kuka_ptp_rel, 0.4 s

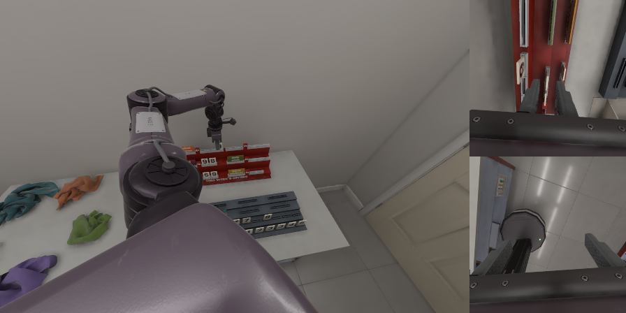R joints -19 125 24 122 -71 28 140, 398 -319 444, 0 0 -100, 0 -100 0, 110. L joints 67 86 -82 66 -75 4 -135, 362 648 260, 0 1 -100, -43 -90 -1, 24. Torso joints 928. Base. Head 57 46. Camera 99 69 839, 37 58 -73, 84 -55 0

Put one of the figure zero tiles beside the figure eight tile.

R: PTP_REL {A1 -0.24, A2 0.19, A3 0.11, A4 -0.15, A5 0.13, A6 0.06, A7 0.06}
L: PTP_REL {A1 -6.38, A2 10.18, A3 -4.11, A4 24.45, A5 10.98, A6 -1.80, A7 14.92}
